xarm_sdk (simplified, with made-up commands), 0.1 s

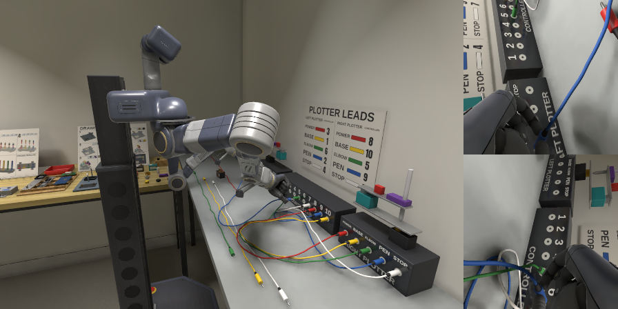R 493 -192 71, 64 -29 -71, 44 90 3, 1, tips 18 35 106, 18 57 108, 6 45 63, -10 43 56, -22 41 51. L 495 175 73, 57 39 -72, -49 87 8, 1, tips 17 -34 106, 18 -57 108, 7 -45 62, -10 -43 56, -22 -42 50. Base. Camera 41 -918 486, 28 92 -27, 95 -30 -1
right.set_servo_cartesian([493.1, -191.7, 71.2, 177.9, 44.7, 152.7])
right.set_gripper_position(12)
right.move_thumb(18.1, 34.6, 106.3)
right.move_index(18.4, 57.1, 107.7)
right.move_middle(6.3, 44.9, 62.5)
right.move_ring(-9.8, 43.1, 56.0)
right.move_little(-21.8, 41.5, 50.8)
left.set_servo_cartesian([494.8, 174.5, 72.9, 173.6, 43.2, -154.8])
left.set_gripper_position(12)
left.move_thumb(16.9, -34.5, 106.3)
left.move_index(18.3, -56.8, 108.2)
left.move_middle(6.6, -44.8, 62.5)
left.move_ring(-10.2, -43.4, 55.9)
left.move_little(-21.9, -41.7, 50.4)
base.move(0.0, 0.0, 0.0)

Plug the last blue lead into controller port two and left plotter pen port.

right.set_servo_cartesian([494.0, -172.9, 71.4, 177.2, 44.2, 156.7])
right.set_gripper_position(0)
right.move_thumb(18.4, 43.6, 101.4)
right.move_index(20.1, 48.2, 102.7)
right.move_middle(6.3, 44.7, 63.2)
right.move_ring(-9.9, 43.3, 55.9)
right.move_little(-21.4, 41.5, 50.7)
left.set_servo_cartesian([496.5, 169.5, 72.2, 174.3, 42.4, -159.2])
left.set_gripper_position(0)
left.move_thumb(18.6, -43.0, 101.6)
left.move_index(20.3, -47.8, 103.2)
left.move_middle(6.6, -44.7, 62.4)
left.move_ring(-10.7, -43.0, 55.4)
left.move_little(-21.4, -41.6, 50.3)
